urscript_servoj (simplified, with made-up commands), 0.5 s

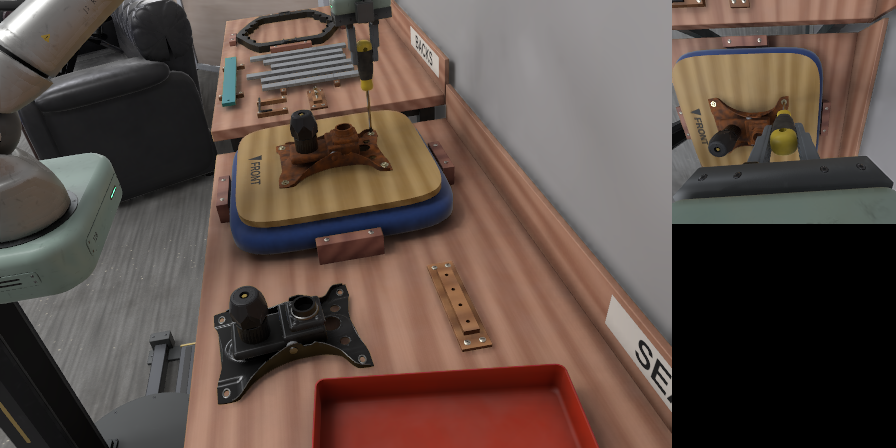R joints -31 54 -9 53 7 73 110, 650 308 256, 0 0 -100, 100 6 0, 31. Torso joints 560. Base. Camera 492 -770 624, 4 81 -58, 99 -13 -11
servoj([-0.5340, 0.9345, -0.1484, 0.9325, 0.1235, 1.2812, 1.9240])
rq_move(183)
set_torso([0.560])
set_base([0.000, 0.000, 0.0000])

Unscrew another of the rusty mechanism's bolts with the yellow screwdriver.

servoj([-0.4355, 0.9435, 0.0748, 0.9145, -0.0648, 1.2854, 0.8198])
rq_move(205)
